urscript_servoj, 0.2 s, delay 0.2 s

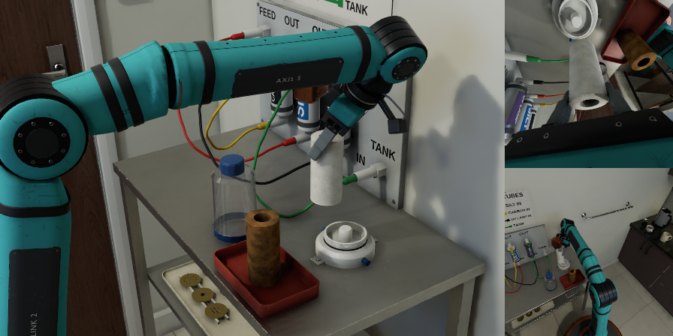R joints -2 6 87 26 107 -126, 642 112 215, -35 40 -85, -75 -66 0, 58. Camera 182 -844 719, 29 84 -46, 94 -34 -4
servoj([-0.0339, 0.1037, 1.5109, 0.4475, 1.8711, -2.1975])
rq_move(120)

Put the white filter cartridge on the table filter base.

servoj([0.0102, 0.1453, 1.5441, 0.4168, 1.8194, -2.2733])
rq_move(143)
